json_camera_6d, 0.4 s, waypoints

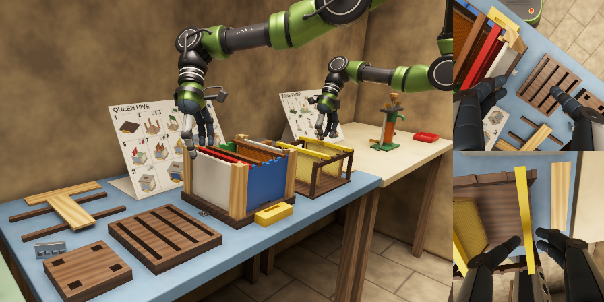R 360 -60 1250, 3 94 35, 73 -26 63, 23, tips 0 -21 145, 12 20 146, -12 20 146. L -65 -12 827, 13 94 31, -28 34 -90, 70, tips 0 44 145, 12 -43 147, -12 -43 147. Base. Camera 455, 3 -96 -29
{"right": {"position": [0.360, -0.060, 1.250], "rotation": [-0.679, -0.235, 0.695, 0.733, -0.257, 0.630], "gripper": 0.023, "thumb": [0.000, -0.021, 0.145], "index": [0.012, 0.020, 0.146], "middle": [-0.012, 0.020, 0.146]}, "left": {"position": [-0.065, -0.012, 0.827], "rotation": [0.949, -0.031, -0.313, -0.285, 0.340, -0.896], "gripper": 0.070, "thumb": [0.000, 0.044, 0.145], "index": [0.012, -0.043, 0.147], "middle": [-0.012, -0.043, 0.147]}, "base": [0.000, 0.000, 0.000]}

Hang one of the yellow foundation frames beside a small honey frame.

{"right": {"position": [0.359, -0.034, 1.256], "rotation": [-0.686, -0.235, 0.689, 0.728, -0.256, 0.636], "gripper": 0.022, "thumb": [0.000, -0.021, 0.145], "index": [0.012, 0.019, 0.146], "middle": [-0.012, 0.020, 0.146]}, "left": {"position": [-0.065, -0.012, 0.827], "rotation": [0.949, -0.031, -0.313, -0.285, 0.340, -0.896], "gripper": 0.070, "thumb": [0.000, 0.044, 0.146], "index": [0.012, -0.043, 0.147], "middle": [-0.012, -0.043, 0.147]}, "base": [0.000, 0.001, 0.000]}
